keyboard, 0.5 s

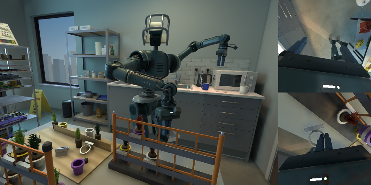R 136 322 590, -3 100 -6, -90 -6 -44, 6. L 695 -3 1187, 0 100 0, -70 0 -71, 110. Base. Camera 482, 1 22 98, 100 -3 0

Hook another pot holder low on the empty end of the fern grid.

R> d85 f43 s87 k12 e39 l2 x6
